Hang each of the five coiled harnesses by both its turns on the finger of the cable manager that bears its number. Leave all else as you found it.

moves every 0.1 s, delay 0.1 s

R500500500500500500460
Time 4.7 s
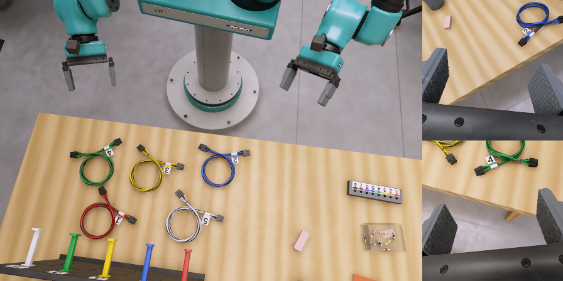C571 R425685349508560420404482477094 L557671336458544421429538559094

R498501493500502502460
R496503482500505505460
R493505469501508507460
R491507460502511508462
R490508455502514507500
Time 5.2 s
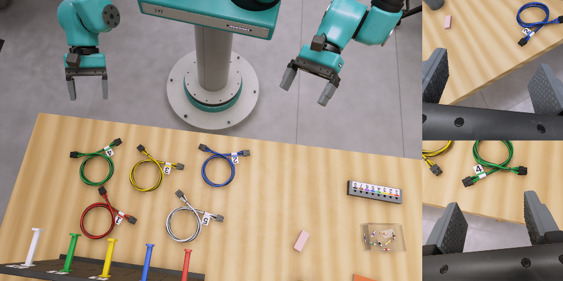C571 R422686340496561421404475485063 L557671336458544421429538559094

R490508453503515506500
R489508453504515504500
R490508454504514501500
R491509454504514498500
R491509453504513496500
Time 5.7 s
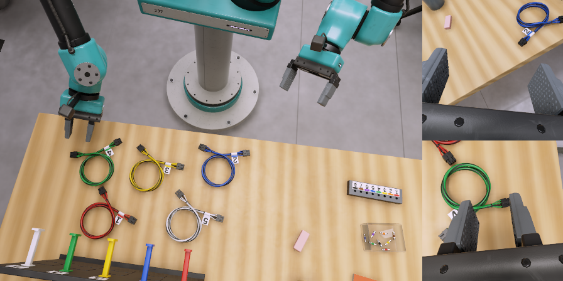C571 R417691314471565430406468510038 L557671336458544421429538559094

R491509455504511494500
R491509454504510492500
R492508454503509490500
R492508454501507488500
R492508454500505488500
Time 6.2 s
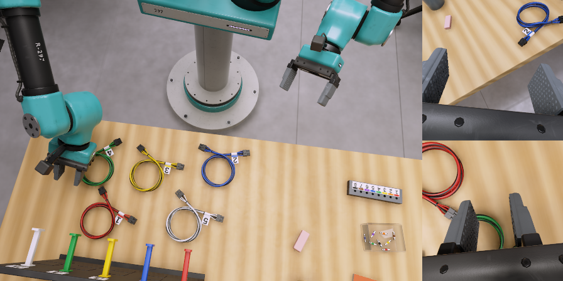C571 R412696288468575442406480527038 L557671336458544421429538559094

R493508456499504488500
R494507463498502489500
R495505472497501492500
R497503484498500495500
R499502494
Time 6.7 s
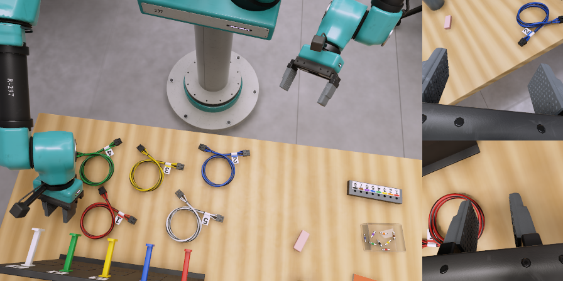C571 R409700268479579442405499533038 L557671336458544421429538559094

hold
hold
hold
hold
R503504500503501499500
R506509501507501499500
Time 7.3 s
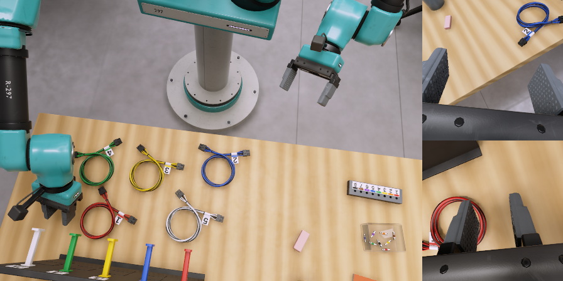C571 R409700268480579442405500532038 L557671336458544421429538559094

R509514502511500498500
R510515502512500496500
R509517501511500495500
R507517500510500496500
R504517500507500497500
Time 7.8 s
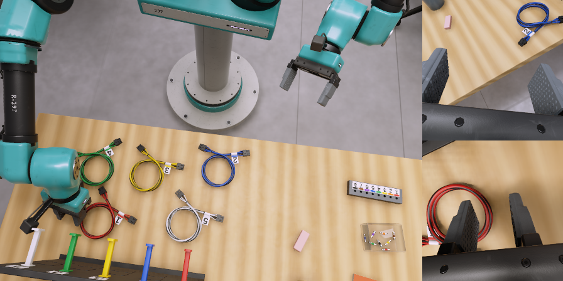C571 R414708269485590459405500533038 L557671336458544421429538559094

R502516499504500498500
R500512499
R500507500
R499502500500500500500
hold
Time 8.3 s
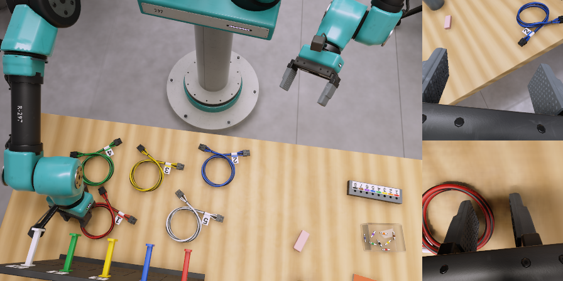C571 R415715268488592464405500533038 L557671336458544421429538559094

R500500500
R500500500500500500462
R500500500
hold
R500501500
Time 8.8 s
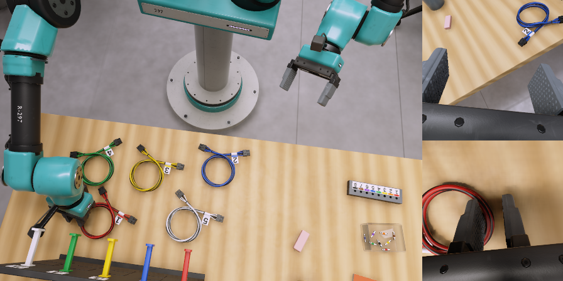C571 R415714268488592464405500533020 L557671336458544421429538559094

hold
hold
hold
hold
R499492501499500501500
R499483502496500502500
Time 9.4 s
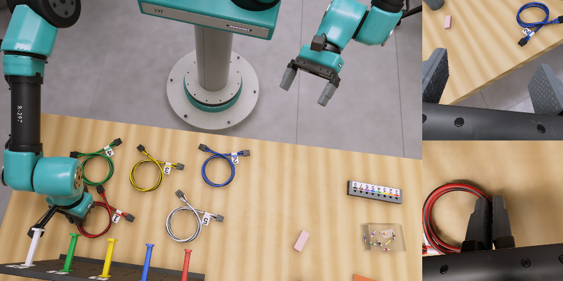C571 R415714268488592464405500533006 L557671336458544421429538559094

R497478501493500503500
R493479500491500504500
R490479501488500504500
R490480505487499504500
R494482519492498503500
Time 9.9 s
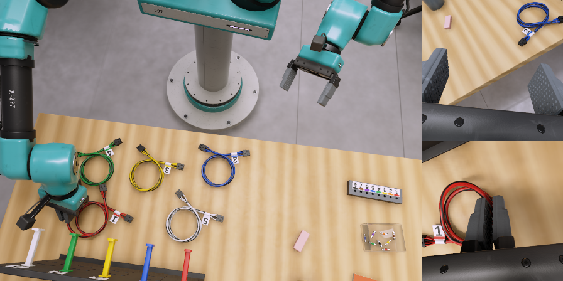C571 R412704269482585451406499533006 L557671336458544421429538559094

R500482531498497502500
R503476530500496504500
R503469524499495508500
R504464514497495512500
R506463506495494513500
